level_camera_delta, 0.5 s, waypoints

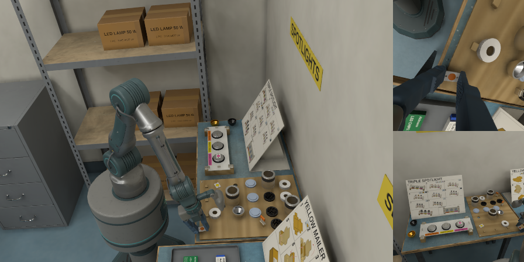R -82 1161 903, 26 97 4, 96 -26 12, 28. Base. Camera 1183, -6 60 80, 99 10 0

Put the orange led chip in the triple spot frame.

R508422561500481500497 B500500500
